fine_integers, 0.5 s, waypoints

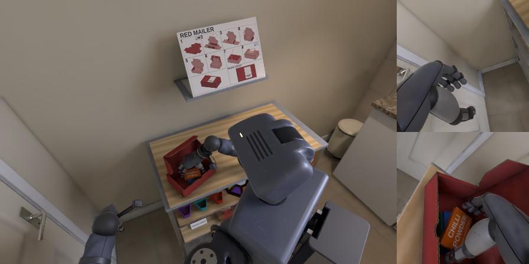R 460 -101 70, 10 -7 -99, 62 79 0, 95, tips 15 -8 124, 21 102 125, 4 102 125, -13 102 122, -28 101 104. L 471 293 165, 0 0 -100, -99 17 0, 46, tips 15 -17 124, 21 -78 125, 4 -77 125, -13 -78 122, -27 -80 109. Base. Camera -21 311 940, 51 -52 -69, -75 -66 -7
45961,-10093,7015,9850,28594,-584,9469,1516,-794,12404,2086,10161,12535,401,10190,12519,-1264,10221,12151,-2810,10121,10405,47072,29256,16537,-20218,24030,-19,4571,1527,-1670,12435,2143,-7763,12500,435,-7717,12500,-1265,-7772,12166,-2742,-7974,10904,0,0,0

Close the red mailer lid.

45503,-10758,11019,9864,28597,-610,9500,1515,-863,12420,2092,10132,12527,406,10251,12515,-1259,10235,12146,-2814,10136,10410,47073,29264,16531,-20218,24030,-20,4561,1534,-1662,12361,2145,-7747,12498,437,-7723,12496,-1263,-7787,12168,-2736,-7991,10902,0,0,-1
